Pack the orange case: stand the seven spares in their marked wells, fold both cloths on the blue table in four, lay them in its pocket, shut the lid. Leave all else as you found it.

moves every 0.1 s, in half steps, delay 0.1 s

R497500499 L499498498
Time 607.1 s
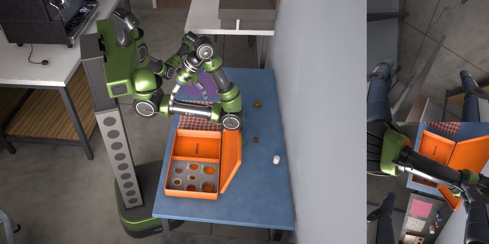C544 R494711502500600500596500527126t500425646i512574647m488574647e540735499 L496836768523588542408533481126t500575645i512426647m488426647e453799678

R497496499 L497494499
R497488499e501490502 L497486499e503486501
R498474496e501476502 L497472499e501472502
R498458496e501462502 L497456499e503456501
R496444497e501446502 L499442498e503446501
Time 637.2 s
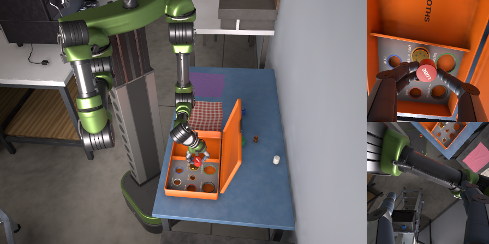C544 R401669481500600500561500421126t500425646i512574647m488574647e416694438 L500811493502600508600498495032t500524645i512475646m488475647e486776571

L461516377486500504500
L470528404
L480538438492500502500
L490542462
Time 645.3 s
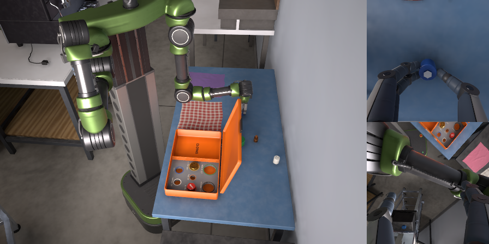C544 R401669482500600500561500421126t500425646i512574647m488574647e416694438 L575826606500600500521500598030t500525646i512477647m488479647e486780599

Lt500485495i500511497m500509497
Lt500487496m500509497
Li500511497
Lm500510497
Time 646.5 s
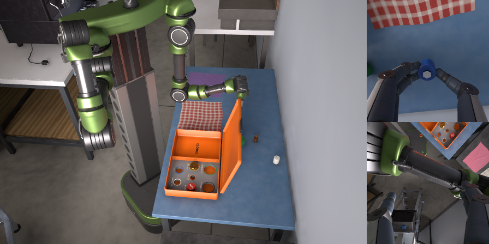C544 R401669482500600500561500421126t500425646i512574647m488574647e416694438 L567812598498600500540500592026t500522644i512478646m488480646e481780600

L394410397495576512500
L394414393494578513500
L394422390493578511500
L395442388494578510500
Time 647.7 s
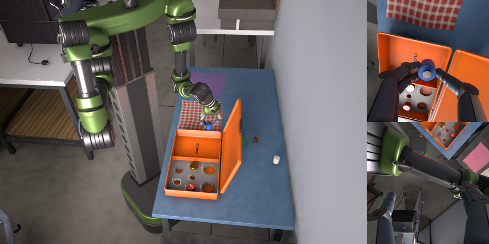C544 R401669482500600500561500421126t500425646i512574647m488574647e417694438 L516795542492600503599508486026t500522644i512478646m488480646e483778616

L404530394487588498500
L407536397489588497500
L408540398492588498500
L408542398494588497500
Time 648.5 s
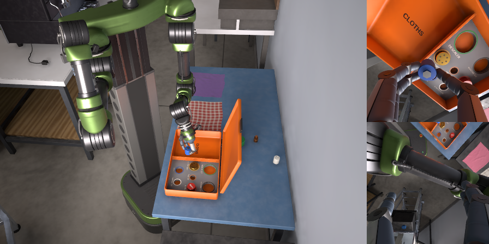C544 R401669482500600500561500421126t500425646i512574647m488574647e416694438 L487807509499600501545502411026t500522644i512478646m488480646e488780605

L434556430496558498500
L454558453497540499500
L472554472498524501500
L486540487498512501500
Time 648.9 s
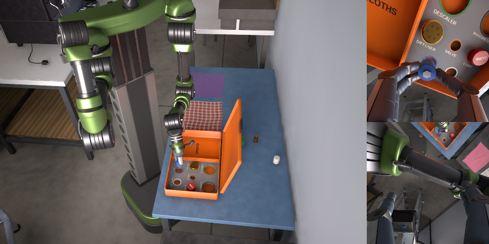C544 R400669481500600500561500421126t500425646i512574647m488574647e416694438 L478816499501600501520501402026t500522644i512478646m488480646e488780600

L495522496
hold
hold
hold
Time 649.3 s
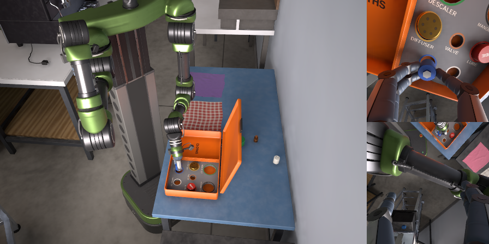C544 R401669482500600500561500421126t500425646i512574647m488574647e416694438 L477819499500600500518500402026t500522644i512478646m488480646e488780600

hold
L501500502i500516494
L501504502
L502508503
L502512503
L502512503
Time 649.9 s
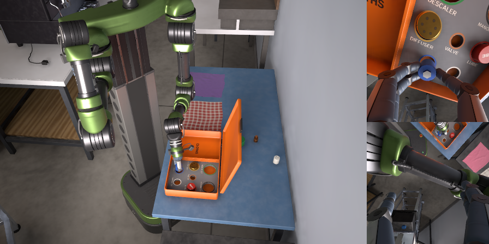C544 R401669482500600500561500421126t500425646i512574647m488574647e416694438 L477820498500600500518500402026t500522644i512478646m488480646e488780600

L501512502
L501512502
L499512503
L500512504
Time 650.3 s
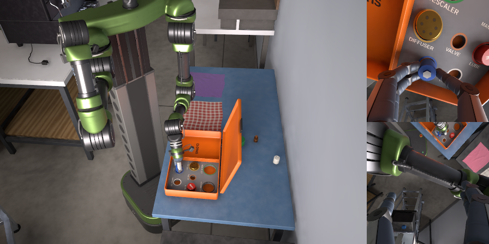C544 R401669482500600500561500421126t500425646i512574647m488574647e416694438 L478822498500600500518500402026t500522644i512478646m488480646e488780600

L500512504
L499512503
L501512502
L501510502
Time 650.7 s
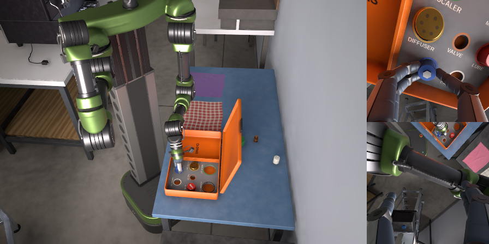C544 R401669482500600500561500421126t500425646i512574647m488574647e416694438 L478825499500600500518500402026t500522644i512478646m488480646e488780601

hold
L499502503
hold
hold
Rt500508500i500492500m500492500 Lt500491498i500508498m500507498
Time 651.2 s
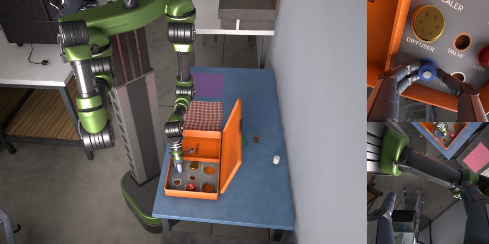C544 R401669482500600500561500421126t500425646i512574647m488574647e416694438 L478826498500600500518500402026t500522644i512478646m488480646e488780601

Rt500512500i500488500m500488500 L499500503t500499500i500500501m500500501
Rt500511500i500489500m500489500 Lt500501500i500499500m500498500
Rt500510499i500490499m500490499 Lt500502500i500497500m500497500
Rt500503500i500498500m500498500 Lt500503499i500496499m500496499
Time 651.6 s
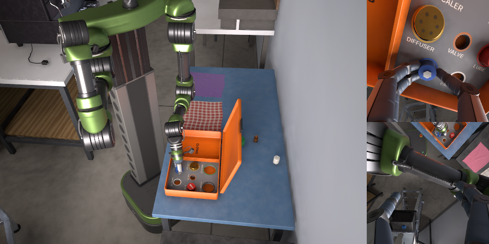C544 R401669482500600500561500421110t500436646i512563647m488563647e416694438 L478825498500600500518500402029t500524645i512477647m488479646e488780601

Rt500513501i500490501m500490501 L502496503t500508500i500492500m500491500
Rt500502500i500499500m500499500 L504476507t500517500i500484500m500483500
R501498506498498501500t500512501i500491501m500491501 L509454511500496500500t500517501i500484501m500482501
R511502510497486502500t500498499i500501499m500501499 L520436526501484502500i500488500
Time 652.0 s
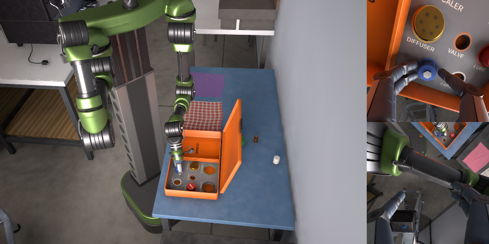C544 R401669482500600500561500421093t500445646i512555647m488555647e417694438 L478824499500600500518500402052t500535645i512466646m488467646e488780601

R521508513493470504500t500507500i500495500m500495500 L537426543501472502500
R539516519489452509500t500495499i500503499m500503499 L559428574502456503500
R551520524486436513500 L578432598503442505500
R561524525484428516500 L592436618503432505500
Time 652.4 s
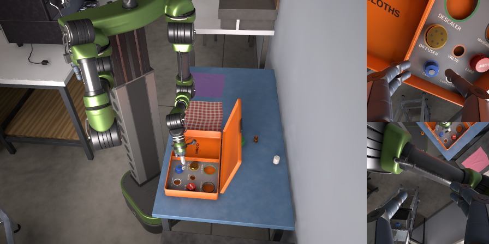C544 R404671483497600496574499433089t500447646i512553647m488553647e433694443 L484813506499600501534501406069t500543645i512458646m488458647e488779607

R564526523484424516500 L594438626505428504500
R565528520485424518500 L591442628506424503500
R566530515486424520500 L586448624508420502500
R569532511487422521500 L579460611510416501500
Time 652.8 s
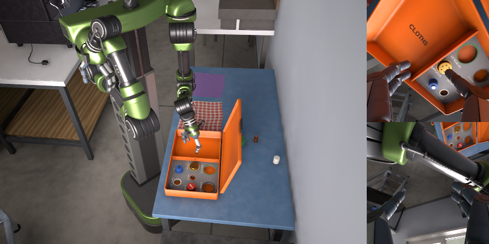C544 R414675486492599486595503468095t500444646i512555647m488555647e463698461 L499804525495600501567504426069t500544645i512457646m488457647e487777619

R575534505486420524500 L575474600513416499500
R580538502486420524500 L571484590516414500500
R585540499487420526500 L571490586515414498500
R589542494488422528500 L575486588515414498500
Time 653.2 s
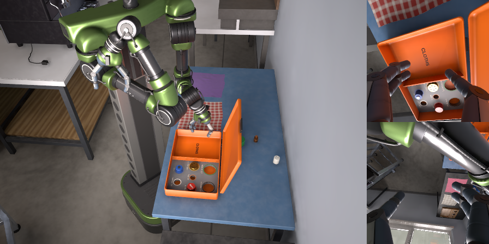C544 R426681486488596474598515510095t500444646i512555647m488555647e481711489 L511799541493600505593509464069t500544645i512457646m488457647e482777622

R592544491488422528500 L581482592515416498500
R594546487489422529500 L590474598512420497500
R597548483490422531500 L596470601511426498500
R600552481491422533500 L602470603507434496500
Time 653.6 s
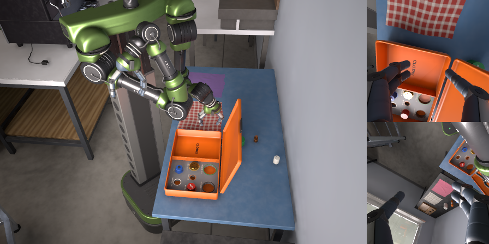C544 R441688484486592463581532548095t500444646i512555647m488555647e482728510 L524796556490599508599509509069t500544645i512457646m488457647e477777618

R604556479492422535500 L604474604506440494500
R610560478494424534500 L612484604504446491500
R614562477497426534500 L615496606501452490500
R619566477499428533500 L620514606499464487500
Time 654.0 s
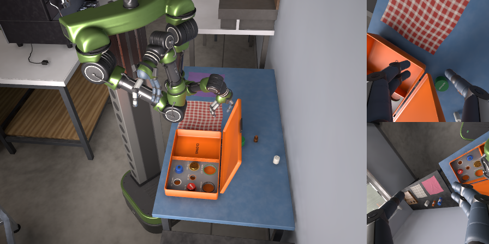C544 R458696480486587453547547575095t500444646i512555647m488555647e474744520 L541793572490599506591507541069t500544645i512457646m488457647e474778609

R623570477503430533500 L622528607496474486500
R628572474507436528500 L621542601495480484500
R633574471512440525500 L619548593494484485500
R637574469518446519500 L601542573495486487500
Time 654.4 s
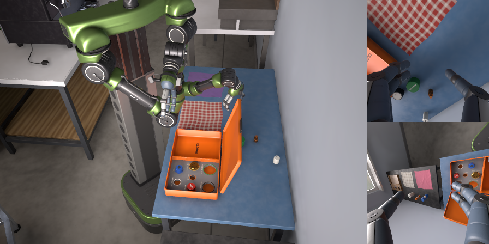C544 R479707476488586450508551586095t500444646i512555647m488555647e466753522 L560797588495600502583503555069t500544645i512457646m488457647e476779602

R640576470523450516500 L580530553497486490500
R642576470529456511500 L549516532
R641576471532460507500 L525508515
R642574473537464504500 L508502507
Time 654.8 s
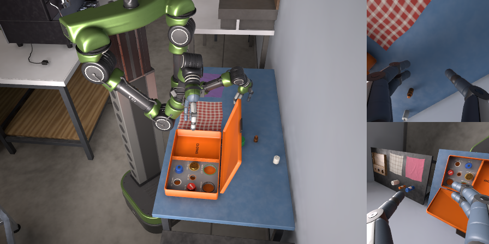C544 R502720472492591459479539590095t500444646i512555647m488555647e465753517 L573802596499600499580501561069t500544645i512457646m488457647e481780600

R642572473540466502500
R644570474541468499500
R644568474543468498500
R640568474541470495500
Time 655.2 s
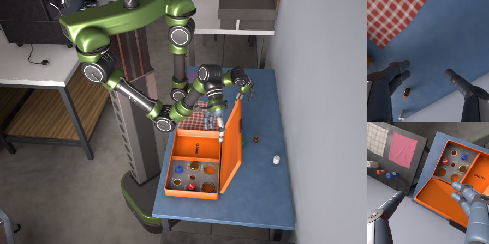C544 R525732469495597478461519590095t500444646i512555647m488555647e469747511 L574802596500600500579500561069t500544645i512457646m488457647e481780600

R628568477538472494500
R596564481528478493500
R563554484519486493500
R531536489510492494500
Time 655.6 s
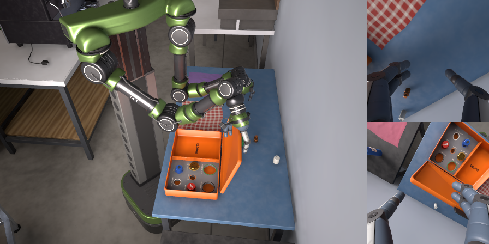C544 R544742467497600495449503586095t500444646i512555647m488555647e472741506 L574802596500600500579500561069t500544645i512457646m488457647e481780600

hold
hold
hold
hold
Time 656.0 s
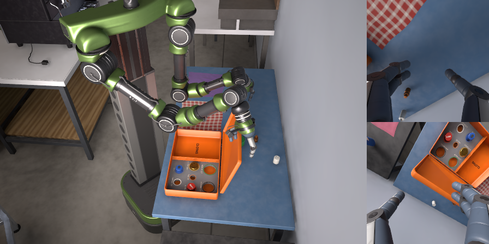C544 R548747466500600500446500584095t500444646i512555647m488555647e472741505 L574802596500600500579500561069t500544645i512457646m488457647e481780600

hold
hold
R495496499 L496498500
L495498499
R495496499
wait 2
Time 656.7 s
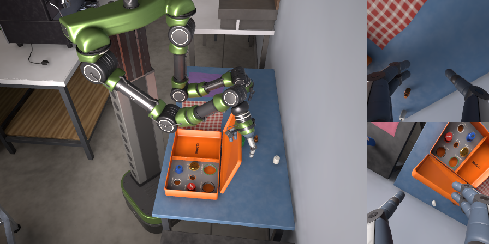C544 R548747465500600500446500584095t500444646i512555647m488555647e472741505 L573802596500600500579500561069t500544645i512457646m488457647e481780600

hold
R491514501t500507500i500492500m500492500 Lt500501500i500499500m500499500
R487530501t500512500i500488500m500488500
R482550501t500512500i500488500m500488500
R475556501t500503500i500498500m500498500 Lt500501500m500499500
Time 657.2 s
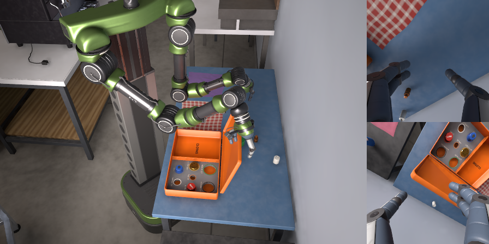C544 R547750465500600500446500584075t500453646i512546647m488546647e470744505 L573802596500600500579500561070t500544645i512457646m488457647e481780600

R450548506t500513499i500490500m500490500
R422532509t500503500i500497500m500497500
R394514513t500514498i500488499m500488499
R375504515t500498500i500501500m500501500
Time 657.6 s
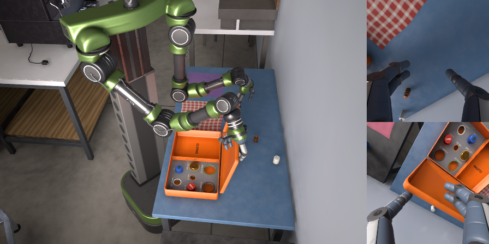C544 R537757466500600500446501584062t500460645i512539646m488539646e462753507 L573802596500600500579500561071t500545645i512457646m488456647e481780600

R365502519496502498500
R362508521490502494500t500493501 L496498498
R362518521484504493500i500502500m500502500 L492500479
R362526521482504489500t500497500 L485502455500502500500
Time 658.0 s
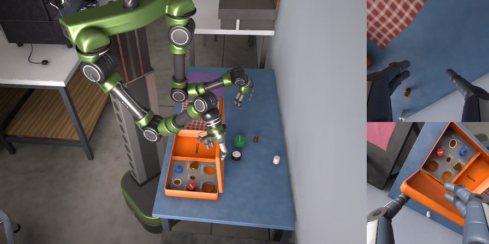C544 R516758469503600495447506584067t500457646i512541647m488541647e448764511 L573802595500600500579500561071t500545645i512457646m488456647e481780600

R364538521480504489500 L477508416500506500500
R369548521480504489500t500499500 L466512383500508500500
R375560520480504489500t500501500 L461514358500510500500
R381570518480506489500t500502500 L459516346500510500500
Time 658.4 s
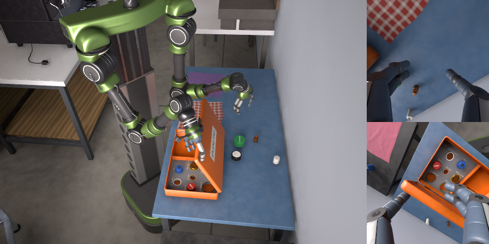C544 R496765472510598484449519584068t500456645i512541647m488541647e426776520 L569804580500600500581500558071t500545645i512457646m488456647e481780601

R388580519479506487500 L457516340499512498500
R397590518477504488500 L456516338497512499500
R407598519477504488500t500501500 L456516338498510501500
R416606519477504488500 L456516338498510501500
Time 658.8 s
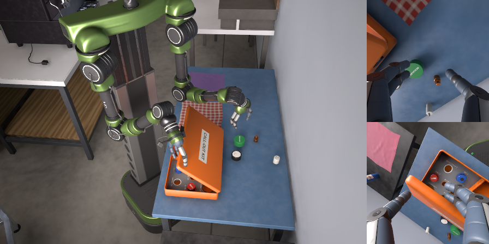C544 R479779474516595472454532582067t500457645i512541647m488541647e396780533 L563807554500600501585499553071t500545645i512457646m488456647e487780599

R428610516480504489500 L457518340498510501500
R441608514480504489500 L459518346498510501500
R458590511483502491500 L466522370498510501500
R471568510487502494500m500499500 L474528400
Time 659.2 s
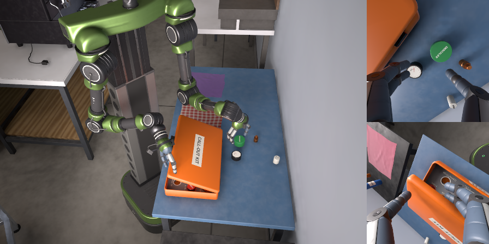C544 R469796476520590461458544579067t500458645i512541647m488542647e372775542 L556810530500600501588499548071t500545645i512457646m488456647e494779589

R483542507493500495500 L483536436
L491542464
L494532485
hold
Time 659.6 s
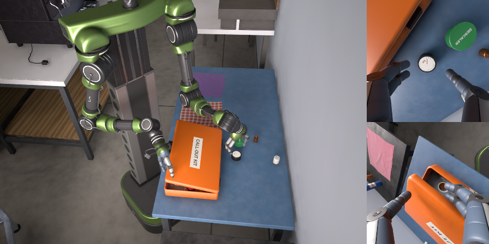C544 R467801476522588458459548578067t500458645i512541647m488541647e367773543 L554816521500600501588500547071t500545645i512457646m488456647e496778585

L498508501
Rm500499500
hold
hold
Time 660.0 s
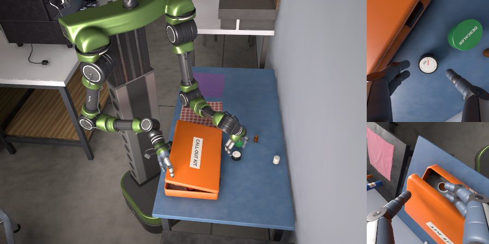C544 R467801476522588458459548578067t500458645i512541647m488541647e367773543 L554817521500600500588500547071t500545645i512457646m488456647e495779585

hold
hold
R502498503 L501498502
hold
Rm500498500
R502500503
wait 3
R501498502 L499512503t500496500i500504500m500504500
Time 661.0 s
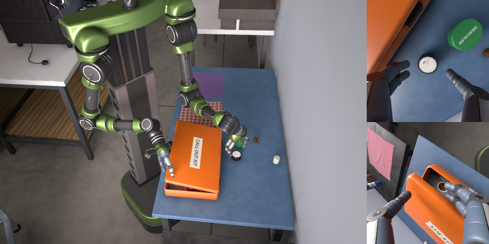C544 R468802477522588458458548577066t500458645i512541647m488541647e367773543 L554817521500600500588500547071t500545645i512457646m488456647e496779585

R501498502500502500500 L500524504500502500500t500495500i500505500m500505500
L500538504t500495500i500505500
L501544502t500495500i500505500m500505500
L501544502t500495500i500505500m500505500
